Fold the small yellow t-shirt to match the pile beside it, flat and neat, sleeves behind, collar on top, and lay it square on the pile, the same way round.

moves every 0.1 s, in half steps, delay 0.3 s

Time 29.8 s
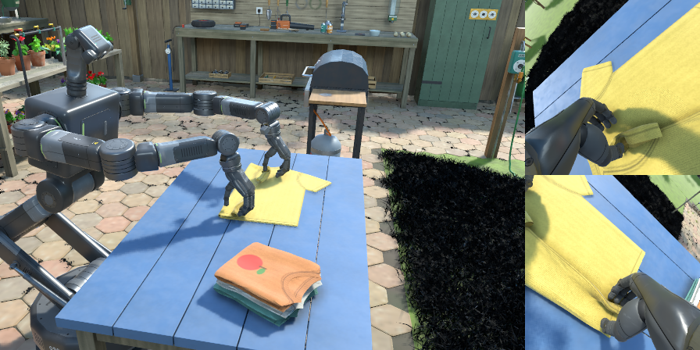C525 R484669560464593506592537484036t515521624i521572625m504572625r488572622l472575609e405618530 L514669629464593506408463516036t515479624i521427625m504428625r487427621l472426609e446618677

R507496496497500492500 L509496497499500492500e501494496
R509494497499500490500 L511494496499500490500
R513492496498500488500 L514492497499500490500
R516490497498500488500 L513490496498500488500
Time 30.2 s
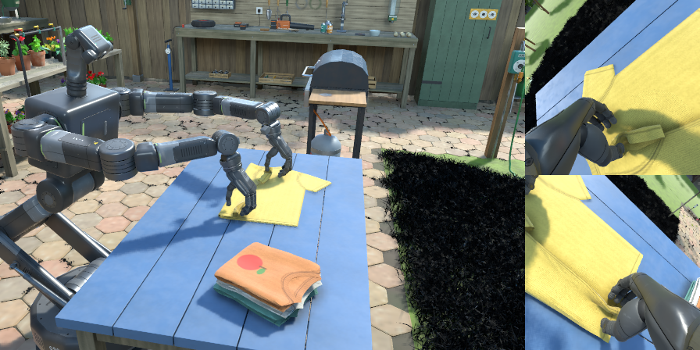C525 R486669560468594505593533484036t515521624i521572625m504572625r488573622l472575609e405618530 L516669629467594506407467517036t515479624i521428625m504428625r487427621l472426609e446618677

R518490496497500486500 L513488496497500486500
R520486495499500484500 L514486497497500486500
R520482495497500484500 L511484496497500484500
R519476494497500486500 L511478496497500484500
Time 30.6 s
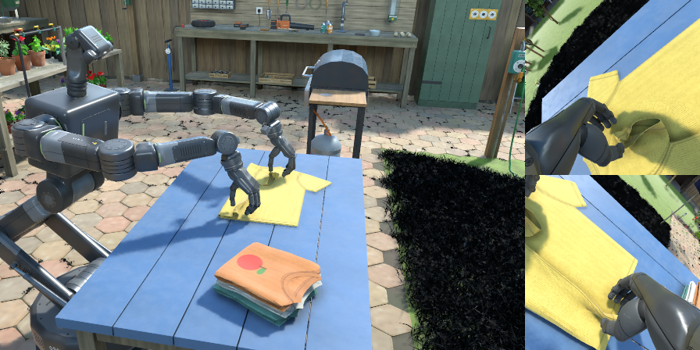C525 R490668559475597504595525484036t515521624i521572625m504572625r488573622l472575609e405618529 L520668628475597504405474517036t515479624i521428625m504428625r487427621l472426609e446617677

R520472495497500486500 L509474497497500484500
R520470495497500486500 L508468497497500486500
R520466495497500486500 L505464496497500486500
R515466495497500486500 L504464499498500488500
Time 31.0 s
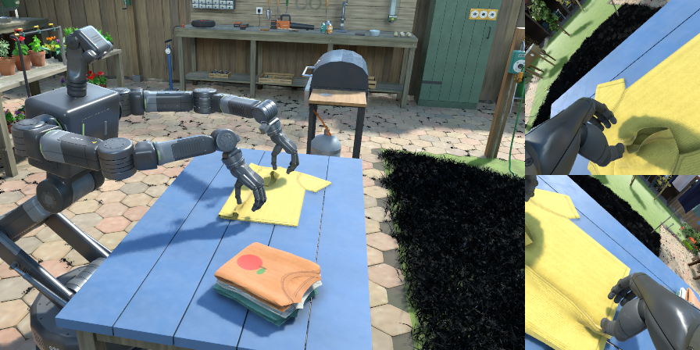C525 R495664558486599502598514483036t515521624i521572625m504572625r488573622l472575609e405617529 L524665627485599502403485517036t515479624i521428625m504428625r487427621l472426609e445616680

R513466496500500487500 L502466499498500488500
R509472497499500490500 L499470498499500490500
R509474497499500492500 L497474499497500492500
R504484499 L497482499
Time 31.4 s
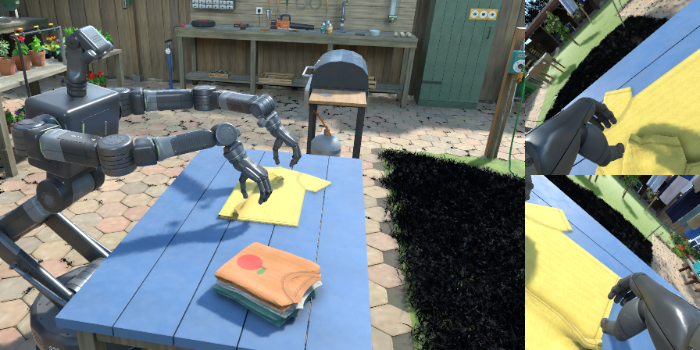C525 R500658557496600500599504483036t515521624i521572625m504572625r488573622l472575609e405615529 L526658627495600501402495517036t515479624i521428625m504428625r487427621l472426609e445614683

R499492498 L498492501499500498500
hold
hold
hold
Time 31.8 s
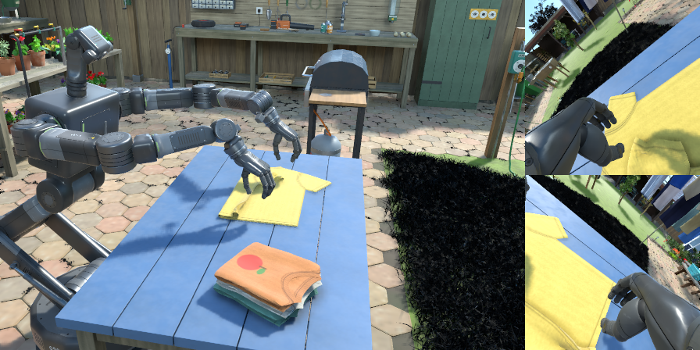C525 R502654557500600500599500483036t515521624i521572625m504572625r488573622l472575609e405613529 L526654627499600500402500517036t515479624i521428625m504428625r487427621l472426609e444613685

hold
hold
R496498499
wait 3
R485498501501502502500
R473498503500502506500
R463498504501500508500
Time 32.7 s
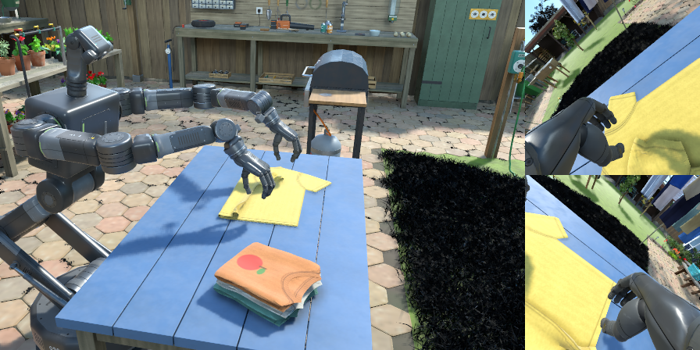C525 R502654557500600500599500483036t515521624i521572625m504572625r488573622l472575609e404613529 L526654627500600500402500518036t515479624i521428625m504428625r487427621l472426609e444613685

R459500503501500510500
R455502505501500510500
R452504508504500511500
R448506509504500513500
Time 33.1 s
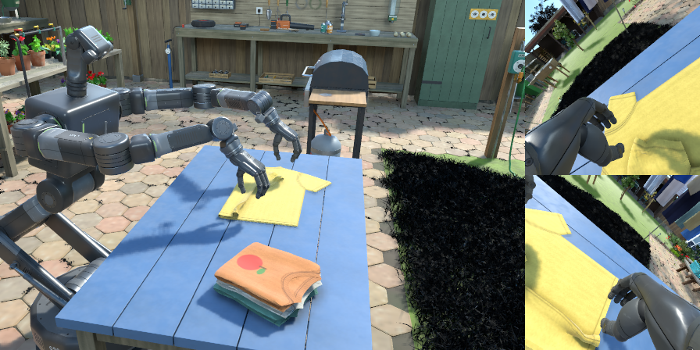C525 R496654558496600500598504483036t515521624i521572625m504572625r488573622l472575609e403613526 L526654627500600500402500518036t515479624i521428625m504428625r487427621l472426609e444613685

R448508507503500514500
R448510507503500514500
R446514508503500514500
R450520508503500514500
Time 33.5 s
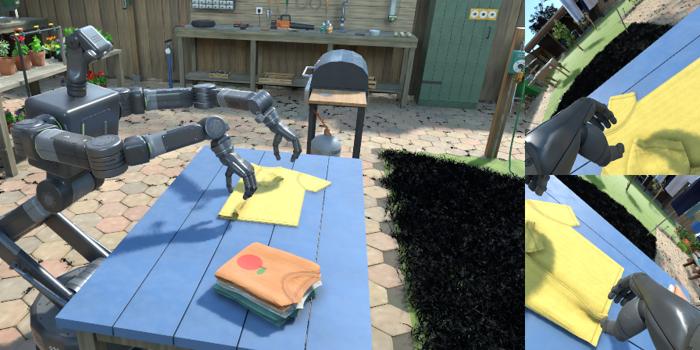C525 R486656559487599502598513483036t515521624i521572625m504572625r488573622l472575609e401613521 L526654627500600500402500518036t515479624i521428625m504428625r487427621l472426609e444613685

R458526506502500512500
R472530505501500508500
R484530501502500506500
R492530501
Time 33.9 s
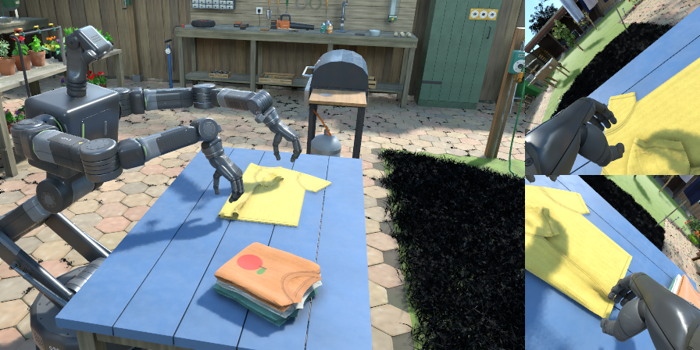C525 R475660561478597504596523483036t515521624i521572625m504572625r488573622l472575609e398614517 L526654627500600500402500518036t515479624i521428625m504428625r487427621l472426609e444613685

R496526499
R506516498
R516506497
R520502495
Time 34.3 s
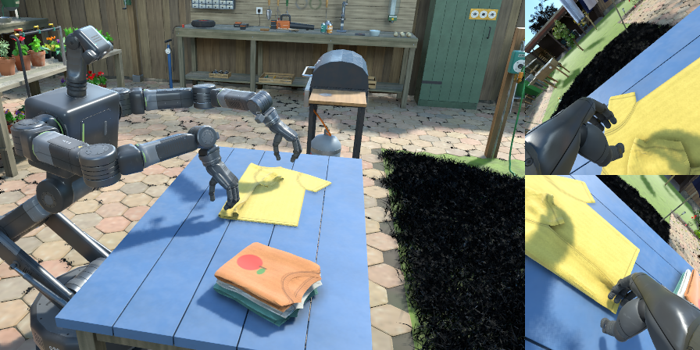C525 R472666561474597505595526483036t515521624i521572625m504572625r488573622l472575609e397617516 L526654627500600500402500518036t515479624i521428625m504428625r487427621l472426609e444613685

R520500495
R520500495
R520498495
R519498494
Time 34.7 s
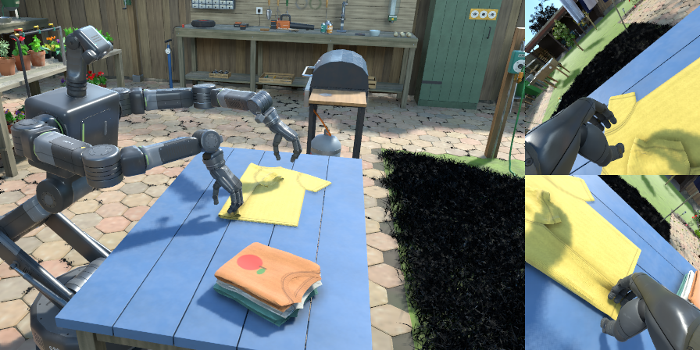C525 R476668561474596505595526483036t515521624i521572625m504572625r488573622l472575609e399618517 L526654627500600500402500518036t515479624i521428625m504428625r487427621l472426609e444613685

R518498496
R518498496
R518498496
R520498495
